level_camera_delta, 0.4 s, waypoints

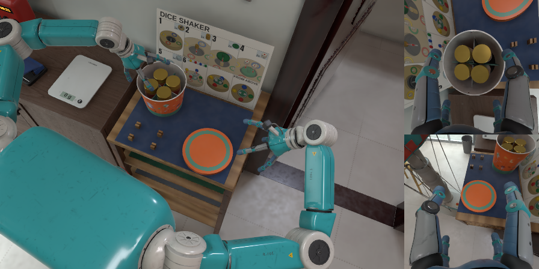R 183 940 460, -69 70 18, 66 50 57, 122, tips 0 -67 125, 76 0 122, 0 68 124, -76 0 122. L -154 942 736, 41 91 9, 21 0 -98, 126, tips 0 73 123, 73 0 123, 0 -73 123, -73 0 123. Camera 1150, 3 88 47, 100 -3 0

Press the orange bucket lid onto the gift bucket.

R497506502500501500504t500499498i492500501m500500499r508500501 L504501494499500499500t500495500i495500500m500505500r505500500
